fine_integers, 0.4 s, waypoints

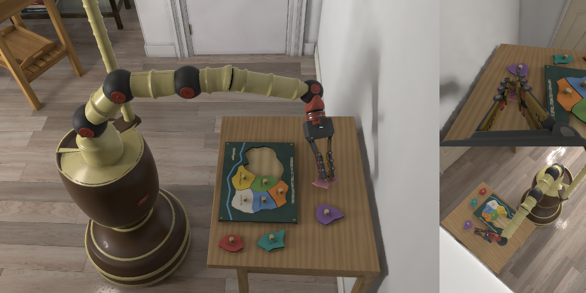R 817 367 84, 63 -53 -57, -64 -76 1, 13. Camera 1145 -432 1239, -46 45 -77, 76 65 -8
81657,36656,8392,23745,-8603,12417,1308

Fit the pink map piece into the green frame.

66500,34289,9013,26682,-3004,14009,36
